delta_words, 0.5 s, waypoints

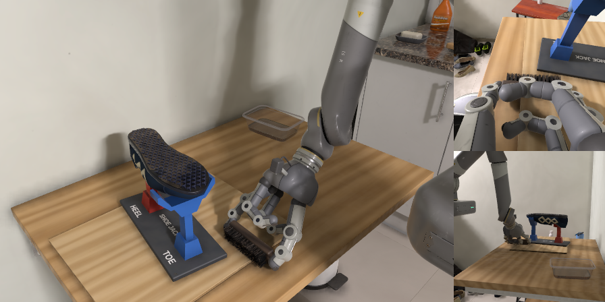R 57 554 621, -56 67 -48, -65 0 76, 112, tips 0 -62 183, 30 -25 119, 0 73 180, -30 -25 119. Base. Camera 588, 0 49 87, 100 1 0

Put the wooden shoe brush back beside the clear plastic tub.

R right 5 up 24 away 5 tipaway 0 close 15t500516501i500500500m500477502r500500500 B500500500
